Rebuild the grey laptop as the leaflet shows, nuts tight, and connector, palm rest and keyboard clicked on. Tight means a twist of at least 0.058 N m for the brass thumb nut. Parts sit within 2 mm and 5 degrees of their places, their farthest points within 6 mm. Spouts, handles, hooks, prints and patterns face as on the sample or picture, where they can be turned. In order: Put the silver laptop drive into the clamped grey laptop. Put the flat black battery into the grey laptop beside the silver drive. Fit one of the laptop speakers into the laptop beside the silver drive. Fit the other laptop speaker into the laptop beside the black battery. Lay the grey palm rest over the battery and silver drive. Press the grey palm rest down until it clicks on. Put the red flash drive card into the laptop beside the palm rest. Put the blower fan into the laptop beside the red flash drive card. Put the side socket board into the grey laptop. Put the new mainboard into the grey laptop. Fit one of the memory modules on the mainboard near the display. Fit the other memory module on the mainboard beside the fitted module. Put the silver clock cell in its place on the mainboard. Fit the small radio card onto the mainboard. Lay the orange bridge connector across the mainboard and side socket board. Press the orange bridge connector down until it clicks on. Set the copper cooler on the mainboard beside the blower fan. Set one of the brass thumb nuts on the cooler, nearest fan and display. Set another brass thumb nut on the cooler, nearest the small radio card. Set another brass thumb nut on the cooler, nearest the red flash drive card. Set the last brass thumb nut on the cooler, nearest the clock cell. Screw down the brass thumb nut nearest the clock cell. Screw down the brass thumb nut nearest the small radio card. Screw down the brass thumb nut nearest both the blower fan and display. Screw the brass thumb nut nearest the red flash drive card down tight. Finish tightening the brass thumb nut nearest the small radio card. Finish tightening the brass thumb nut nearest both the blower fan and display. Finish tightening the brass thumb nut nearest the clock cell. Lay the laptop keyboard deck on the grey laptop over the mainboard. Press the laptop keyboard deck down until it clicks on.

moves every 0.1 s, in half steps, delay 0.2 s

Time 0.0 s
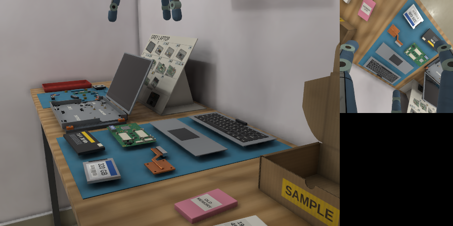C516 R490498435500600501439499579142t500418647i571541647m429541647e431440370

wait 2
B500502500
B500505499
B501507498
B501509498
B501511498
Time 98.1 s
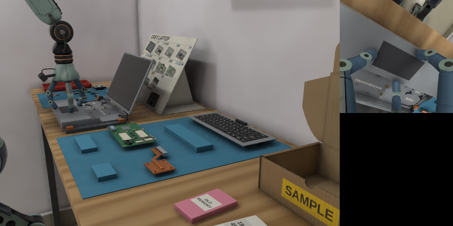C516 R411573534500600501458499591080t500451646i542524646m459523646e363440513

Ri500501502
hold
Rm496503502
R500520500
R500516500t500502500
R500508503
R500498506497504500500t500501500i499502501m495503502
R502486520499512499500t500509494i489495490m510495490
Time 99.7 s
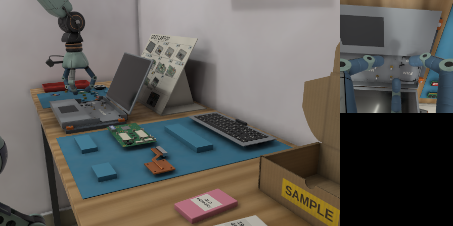C516 R414566564500600499514501599049t500466637i527515634m472516634e368443521

R513500602501558499500t500503498
R514502598501556499500t500503499
R514506595501556499500t500500501i497498499m503498499
R520512582503556500500t500502499i495497497m506497497
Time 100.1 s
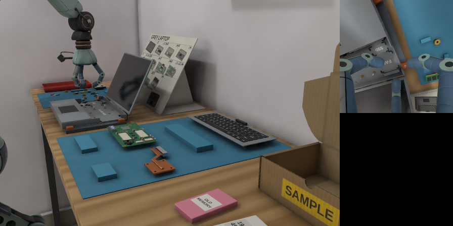C516 R417566586500600499554501584044t500469633i525515633m474515633e375449533

R527524562503554500500t500499500i499500499m501499499
R531534540501548499500t500502498i498499499m502499499
R532538520501540499500t500501500i503502502m497502502
R527534505501530499500
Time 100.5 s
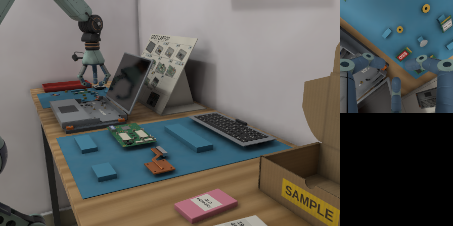C516 R422571600500600499583501556039t500470633i522513631m477513631e381456543

R518524499501518499500i503501501
R512516495
R506508492501504501500m495500500
R503504492503502503500m494500500
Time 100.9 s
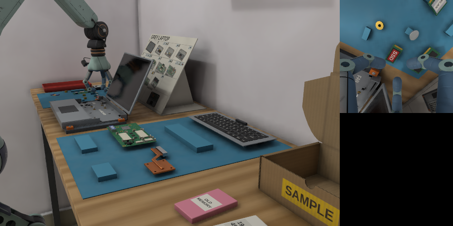C516 R426576602501600499590499544039t500471633i525514633m479515633e384460547

Rm493500500
Rm492500501
R500504492m491500501
R497508494m490500501
R494514497
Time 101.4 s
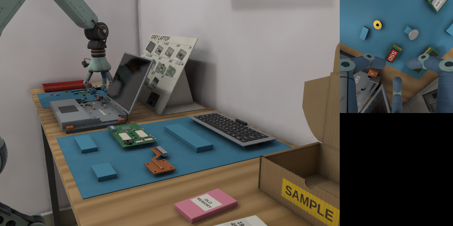C516 R426576602502600498590499543040t500471633i525514633m478515632e384460547

R489522500m492499500
R487526501504504504500
R491522502m497499500
R494516503m500499500
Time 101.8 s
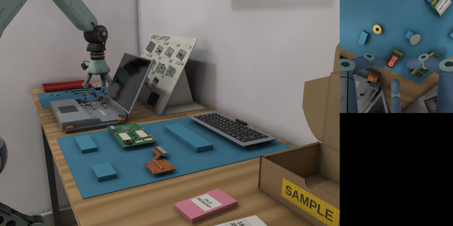C516 R424581602500600499591500542045t500471633i525514633m470514633e385462549

R497512500m503500500
Rm505501500
R500502500m505501500
hold
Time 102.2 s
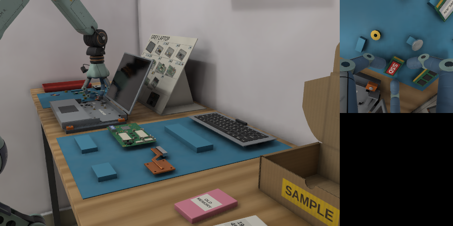C516 R423583603500600500591500542044t500471633i525514633m471514633e385462549

hold
hold
Rt500506500i495498500m504497500
hold
Ri496498500m504497500
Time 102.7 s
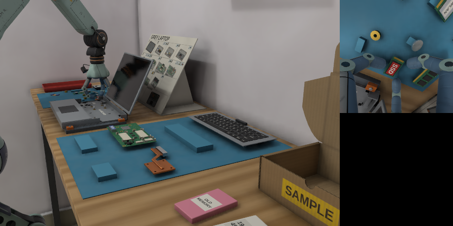C516 R423583603500600500591500542040t500472633i524514633m475514633e385462549

Rt500503500i496497500m504498500
Ri496497500m505498500
Rt500503500i496497500m505498500
Rt500503500i495498500m504498500
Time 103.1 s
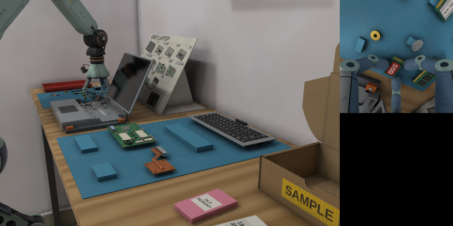C516 R423583603500600500591500542028t500478633i519511633m480511633e385462549

Rt500499500i495497500m504497500
Rm505497500
Ri495496499m505497499
Ri495496499m505497499
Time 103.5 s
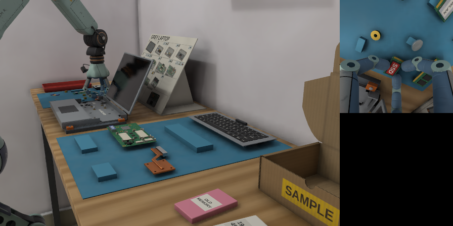C516 R423583603500600500591500542022t500477633i514509633m485509633e385462549

Rm505497500
Ri496496500m505497500
Ri495496499m505497499
Ri495496499m505496499
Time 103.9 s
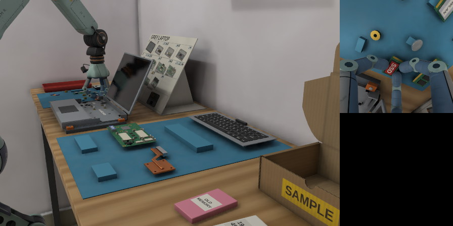C516 R423583603500600500591500542017t500476633i511507633m490507634e385462549

Ri495496499m505496499
Rt500501499i495496499m505496499
Rt500504499i498498498m502497498
Rt500506498i498497497m502497497
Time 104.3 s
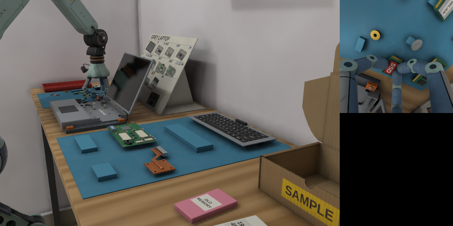C516 R423583603500600500591500542013t500475634i507506634m493506634e385462549

hold
Rm502496497
hold
hold
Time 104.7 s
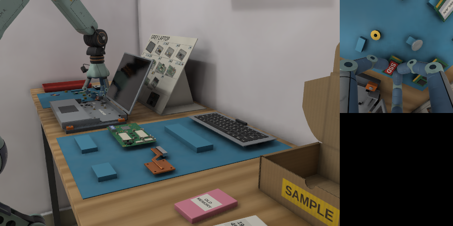C516 R423583603499600500591500542013t500476634i507506633m493506633e385462549

Rt500503499i499498499m501498499
Rt500500499i500500501m500500501
Rt500498500i502501500m498501500
Rt500495500i504502500m496502500
Rt500490500i515508499m485508499
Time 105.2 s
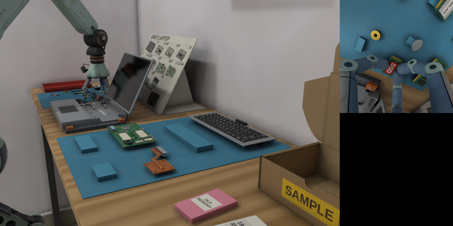C516 R423583603499600500591500542013t500476633i507507634m493507634e385462549

Rt500490502i521510499m479510499
Rt500498499i514506499m485506499
Rt500504499i506502500m493502500
Rm499500500
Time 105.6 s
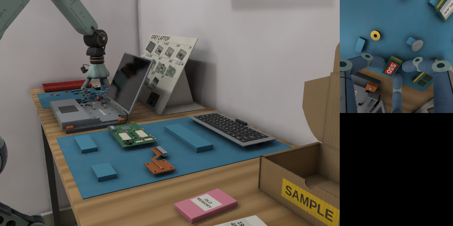C516 R423583603500600500591500542042t500466634i523514632m478514632e385463549

hold
R500496500
R500490500
R500484500
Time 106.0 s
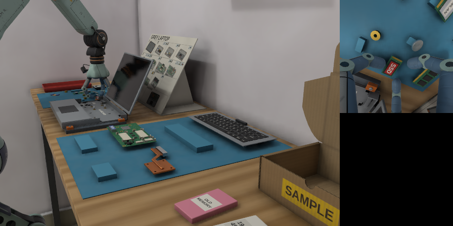C516 R423583603500600500591500542043t500470633i525515633m474515632e385462549

R500482500
R500486500
hold
hold
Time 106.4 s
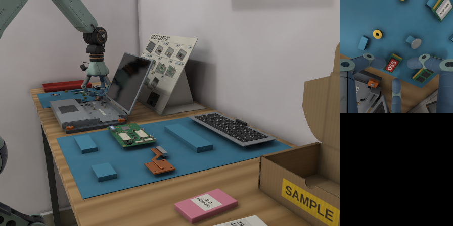C516 R423580603500600500591500542043t500471633i525515633m474515632e384461548

hold
R501490499
R501474499
R503454497
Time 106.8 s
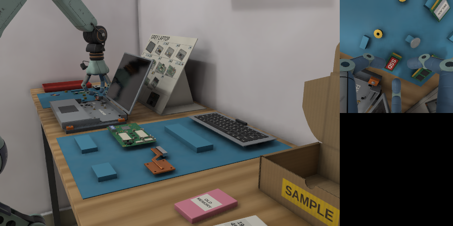C516 R423579603500600500591500542043t500471633i525515633m474515632e384460548

R506440497
R507440496
R509452495
R510486493
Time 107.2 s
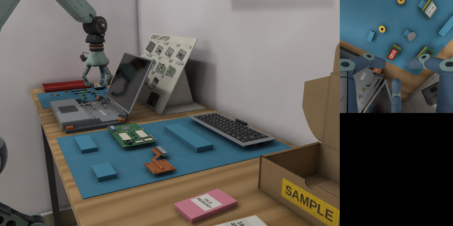C516 R424567602500600500591500542043t500471633i525515633m474515632e381456543

R512522495
R510548496
R507556496
R506546497
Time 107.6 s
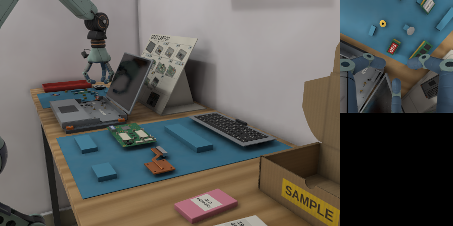C516 R426569601499600500591500542042t500471633i525515633m475513632e382457544

R509538498m500504501
R511528498503496506500
Rm500505501
Rm500506501
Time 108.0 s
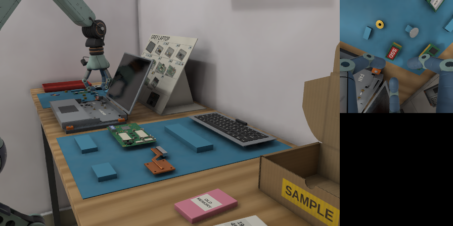C516 R425574601505600499591496541042t500471633i525515633m474509632e382458546

hold
Rm499507501
R507520499505494517500m499508500
R503524503506494519500m499509500
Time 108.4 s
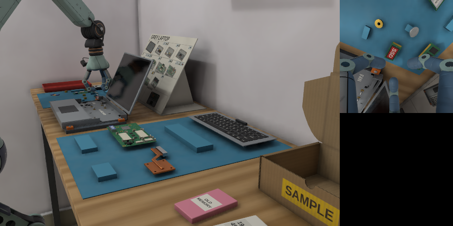C516 R426575601506600498591495540042t500471633i525515633m474509633e382458546

R497532506506494519500
R493536507506494522500m502509500
R493534504m502508500
R491522502505498512500m502502500
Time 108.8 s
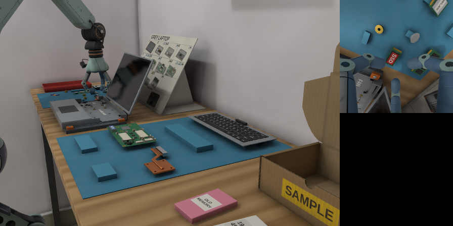C516 R424579602499600500591501542044t500471633i525515633m474517633e384461548

R491514502503498506500m501497500
R496508501m500495500
Rm500496500
hold
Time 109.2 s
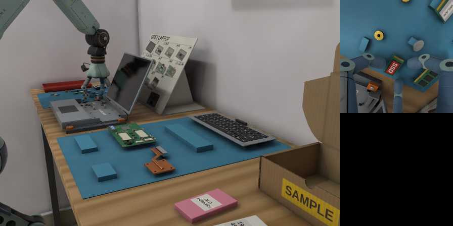C516 R422583602495600502590504543043t500471633i525515633m475517633e386463549

R500500500m500499500
Rm500499500
Rt500506500i496497500m504497500
hold
Ri496497500m504497500
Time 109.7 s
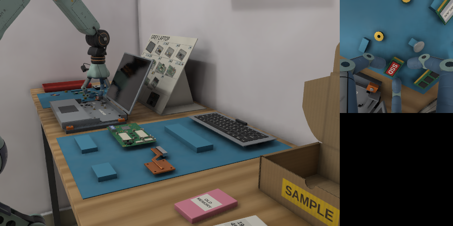C516 R422583603494600502590504543040t500472633i525514633m476514633e386463549

Rt500503500i496498500m504497500
Rt500503500i496498500m504497500
Rt500503500i496498500m504498500
Rt500503500i496498500m504498500
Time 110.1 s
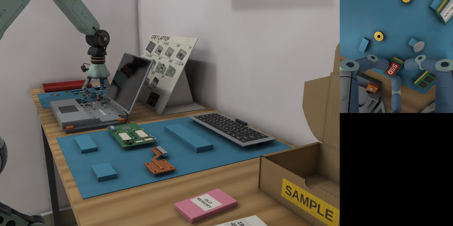C516 R422583603494600502590504543028t500478633i520511633m481511633e386463549

Rt500499500i500500499m504498500
Ri500500499m505497500
hold
Rt500503498i497498499m502498498
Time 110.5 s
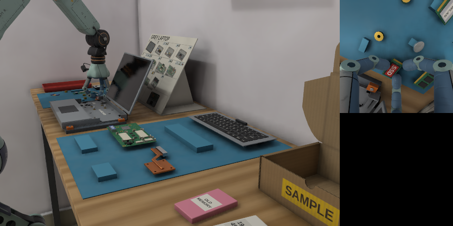C516 R423583602494600502590504543025t500478633i518511632m484509633e386463549

Rm502498497
hold
hold
hold
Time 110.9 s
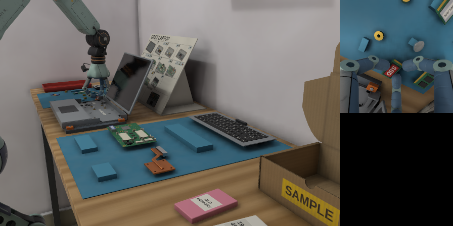C516 R423583602494600502590504543024t500479632i517510632m484509633e386463549

R500496500i498499499
R497490500t500501500
R493478495500500503500
R486466488498500507500
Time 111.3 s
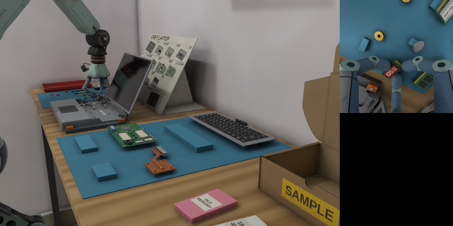C516 R422582603494600502590504543023t500479632i517510632m484509632e386462548

R486454472495500510500
R484448455492500512500
R486454434492500515500
R489470417492498518500
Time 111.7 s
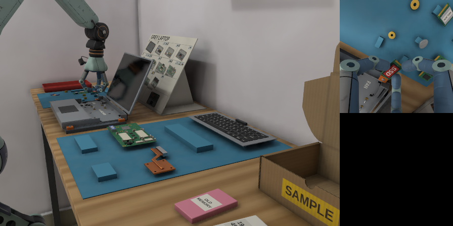C516 R419573597488599499590512543023t500479633i516510632m484509632e383457543

R491494410492500518500
R493516412491500517500
R493530425492500515500t500502499i497499499m503499500
R495532445494500511500
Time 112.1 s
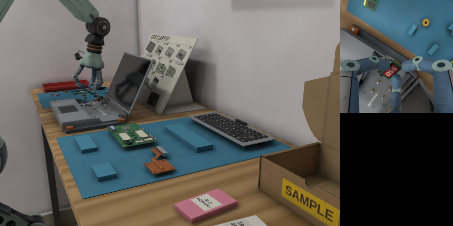C516 R416570577475597494587525542023t500479633i516510632m484509632e383454535

R497524467
R498514486499500501500
R499508496
hold
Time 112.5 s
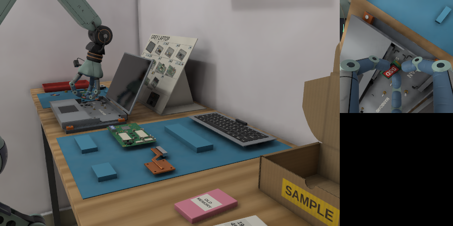C516 R415576569470595491586531542022t500479633i515510632m485509633e386455535

R500500500
hold
R500500500500498500500
R498502504501488501500
R495504507504480502500
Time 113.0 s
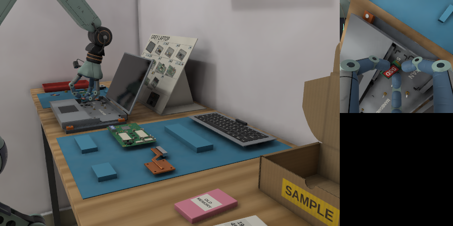C516 R415576569470595491585531542022t500479633i515510632m485509633e386455535

R494508508506472500500
R493512507506468500500
R494512505504478502500
R497510503501492501500
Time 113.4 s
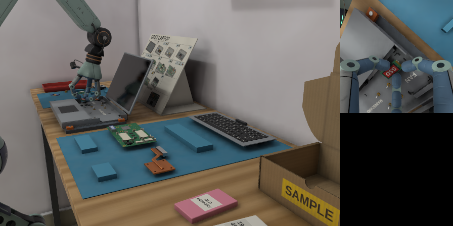C516 R414578570472595489575529559022t500479633i515510632m485509633e386456536

R499506501500498500500
hold
hold
hold
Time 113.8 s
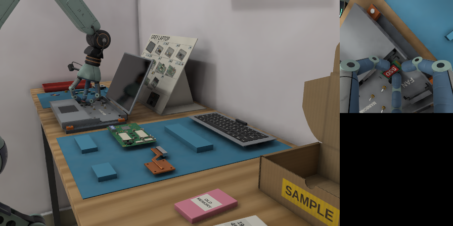C516 R414579571472595488573529562022t500479633i515510632m485509633e387456537

R503500500
R503502500t500503499m502498499
R500504500
R500506500
R500506500
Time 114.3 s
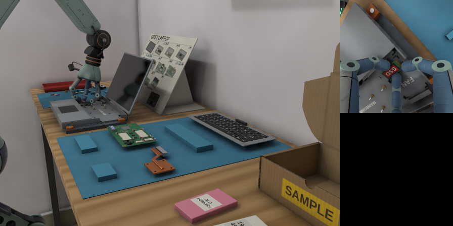C516 R414579571472595488573529562022t500479633i515510632m485509633e387457538

R500506500t500503499i499498500m503498498
R500506500
R500500500i499499500
hold
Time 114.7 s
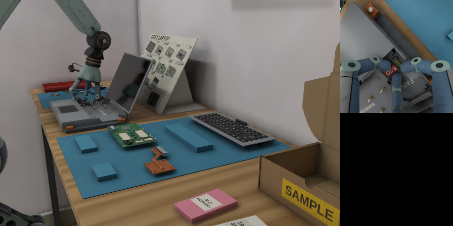C516 R414580571472595488573529562018t500480632i514508631m486509633e387457538

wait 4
Rt500502499
Rt500500499i503501500m499499499
Rt500498500i505503501m495501500
Rt500497500i506504501m494502500
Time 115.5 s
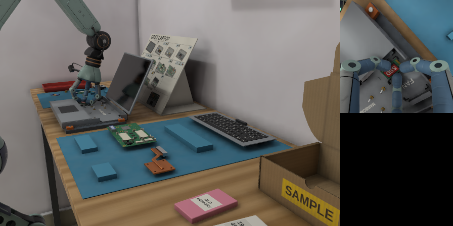C516 R414580571472595488573529562018t500481633i513508631m487509633e387457538

Rt500496500m494502500
Ri504502501m497501500
Ri503502501
Rt500498501
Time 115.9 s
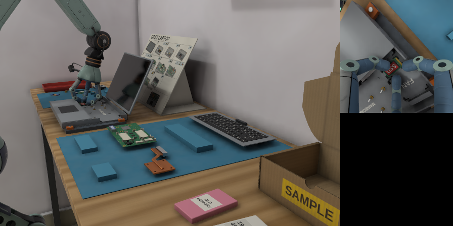C516 R414580571472595488573529562027t500478632i518511632m481511632e387457538

R500498500i502502501
R500494500501498499500i502501502
R499484499503498492500i501500501
R497466500509500478500t500501500i499499500
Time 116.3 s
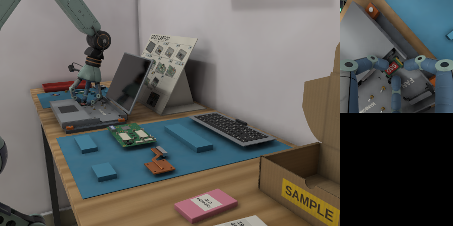C516 R414580571472595488572529563031t500476633i521512633m480511632e387457537

R496458498514500468500
R494462497516500464500
R496472498513500469500
R499486501508500485500
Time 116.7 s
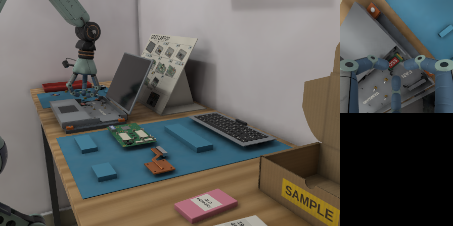C516 R414572571493600497576507564030t500477633i520511633m480511632e375448529

hold
hold
hold
Rt500499501i501501501m499501501
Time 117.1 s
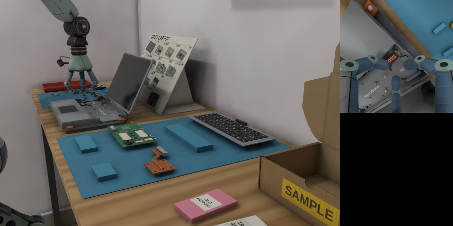C516 R414570571500600501576500564030t500477633i520511633m480511632e372445526

Rt500489509i510506509m490506509
Rt500469516i527516516m472516516
Rt500456513i538522513m462522513
Rt500456504i540523504m460524504
Rt500471498
